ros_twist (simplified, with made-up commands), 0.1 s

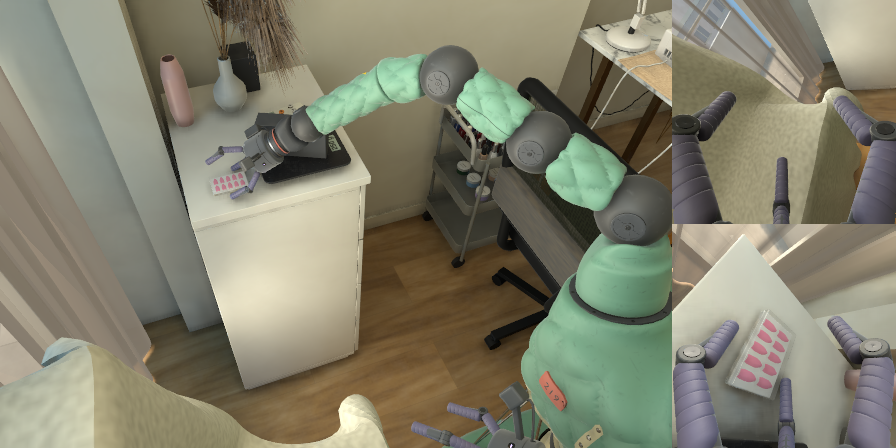R 631 -734 30, 81 -19 -55, 53 -13 84, 96. L 478 3 149, 58 -71 -40, -81 -55 -18, 102. Camera 681 207 896, -21 -62 -75, -94 34 -1

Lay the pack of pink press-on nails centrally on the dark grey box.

right_twist: {linear: {x: 0.000, y: 0.000, z: 0.000}, angular: {x: 0.00, y: 0.00, z: 0.00}}
right_gripper: {position: 0.066}
left_twist: {linear: {x: 0.000, y: 0.000, z: 0.000}, angular: {x: 0.00, y: 0.00, z: 0.00}}
left_gripper: {position: 0.102}
